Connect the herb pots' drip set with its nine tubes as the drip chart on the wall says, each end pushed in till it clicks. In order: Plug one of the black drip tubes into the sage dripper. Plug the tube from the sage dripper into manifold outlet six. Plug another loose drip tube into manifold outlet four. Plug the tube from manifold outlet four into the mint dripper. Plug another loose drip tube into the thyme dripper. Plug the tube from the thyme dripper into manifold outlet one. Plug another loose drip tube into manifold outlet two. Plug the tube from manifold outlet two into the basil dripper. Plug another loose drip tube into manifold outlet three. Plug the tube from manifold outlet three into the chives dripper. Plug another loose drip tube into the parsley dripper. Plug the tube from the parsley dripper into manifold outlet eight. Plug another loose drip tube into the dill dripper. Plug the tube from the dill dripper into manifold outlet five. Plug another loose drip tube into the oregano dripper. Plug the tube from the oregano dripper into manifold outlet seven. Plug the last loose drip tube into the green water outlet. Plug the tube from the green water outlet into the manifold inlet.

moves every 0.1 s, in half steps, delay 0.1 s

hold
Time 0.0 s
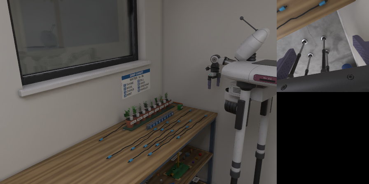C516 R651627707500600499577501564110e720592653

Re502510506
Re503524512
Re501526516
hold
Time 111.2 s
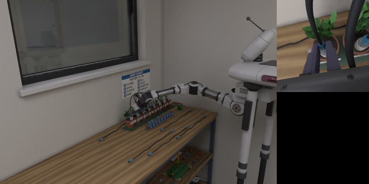C516 R482668672445572543562500579013e602614666

R500528500
R500530500
R498534501
R498540501
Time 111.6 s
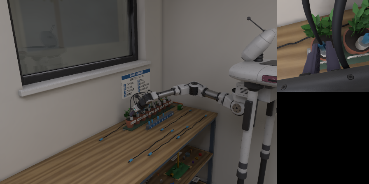C516 R482669672444570544562500579013e602616667

R499544503
R499546503
R499544503
R498546501
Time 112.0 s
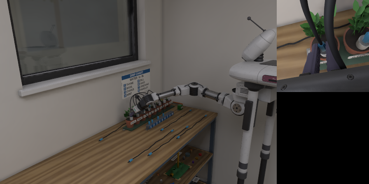C516 R482670671443569545562500579013e602617667

R498550501
R499552503
R499554503
hold
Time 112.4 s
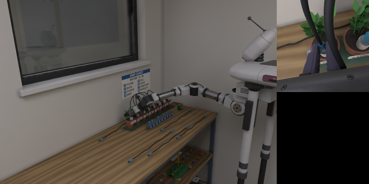C516 R482670671442568545562500579013e602617667

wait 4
R499540503
R499524503
R499514503
R499506503
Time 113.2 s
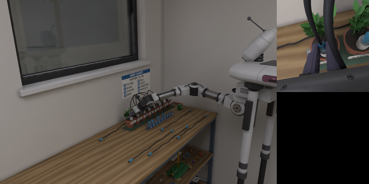C516 R482670671443569545562500579013e602617667

R498504501
hold
hold
R499498503499500498500
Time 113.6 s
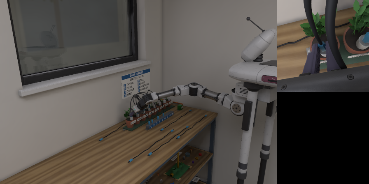C516 R482670671445571544562500579013e602617667

R499494503
hold
R500492500
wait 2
R500500500
hold
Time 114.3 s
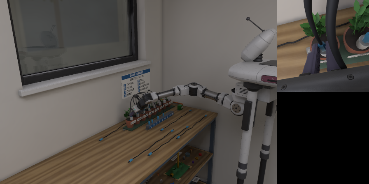C516 R482670672445572543562500579013e602617667

hold
hold
R500500500500500500500
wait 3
R500500500500500500513
hold
hold
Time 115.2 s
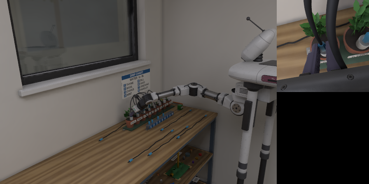C516 R482670671445571544562500579013e602617667

hold
hold
hold
R502500499
R512494492
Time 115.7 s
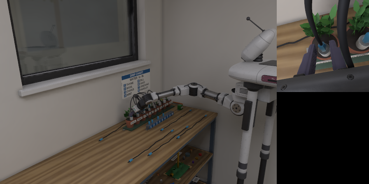C516 R482670671445571543562500579026e602617667

R524488482499500498500
R544484466
R562484452500500500503e536472524
R579486438e544462526
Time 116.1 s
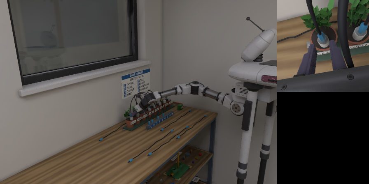C516 R488668666445572543562500579026e605615669

R590488430e543466524
R596492428498502497500e541470521
R594494435496508493500e527474511
R584496449489516488500e514478503
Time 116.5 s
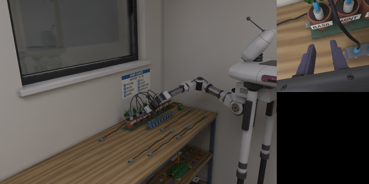C516 R506665653446572543562500578029e613608674

R574500463483522482500e507486500
R563500479477530477500e502494499
R555502492471536474500e495500496
R549502498466540475500
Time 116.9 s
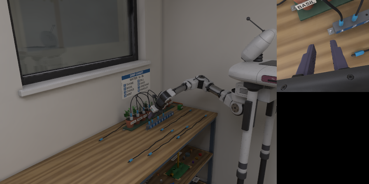C516 R522664646466585540577500564029e615605675

R547504505464542476500
R544506512464542478500
R541510518463542481500
R537516526461542485500
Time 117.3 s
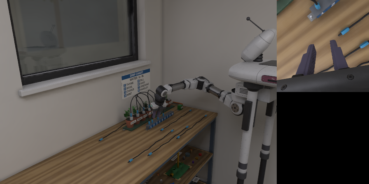C516 R530665648487596527591501542029e616608676

R533520531459542486500e528534524
R532522534459540489500
R532522537460540493500
R532522537459542496500
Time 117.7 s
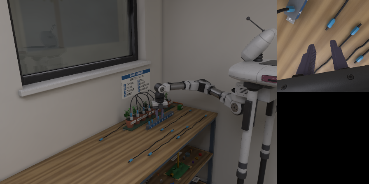C516 R537669654500600501599500515029e622615681

R532520537458542499500
R531522535459540503500
R531524535458540506500e575556527
R527526530460540508500
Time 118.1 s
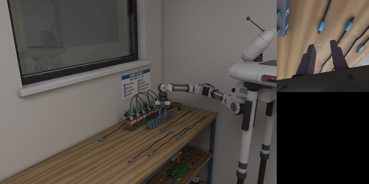C516 R543673661496596472599500485029e633626687

R521528524460542512500
R513534513461540514500
R506538506462540516500
R501536497468534517500
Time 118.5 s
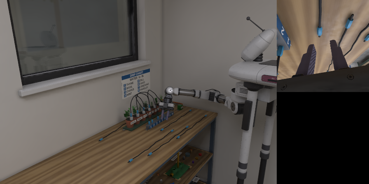C516 R547679665477584451591500458029e648640690

R496532493475530517500
R496524493482522512500
R497516495488514508500
hold
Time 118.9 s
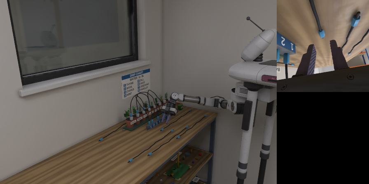C516 R546685664459572444581500441029e659654688

hold
hold
R496510493e498496501
R491520487
R484532479500502500500
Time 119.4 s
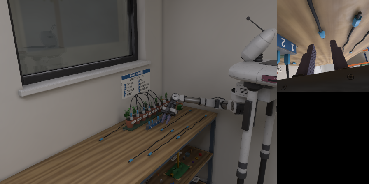C516 R546686663457571443580500440029e660656688

R481538474
R483538478
R486530483
R492520491
